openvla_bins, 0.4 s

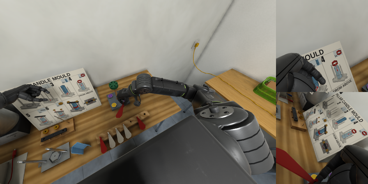R -84 63 532, -8 64 76, -96 -24 10, 0, tips 13 34 105, 13 47 106, 5 37 56, -8 33 50, -18 33 45. L -438 18 435, 53 32 78, 26 82 -51, 16, tips 13 -19 105, 13 -60 106, 5 -36 62, -9 -33 56, -18 -33 50. Base. Head -27 54. Camera 655, 0 -59 -81

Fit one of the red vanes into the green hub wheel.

112 100 129 118 159 177 0 128 128 128 128 128 128 128 128 128 128 128 128 128 128 128 128 128 128 128 128 128 51 128 128 128 128 128 128 128 128 128 128 128 128 128 128 128 128 128 128 128 128
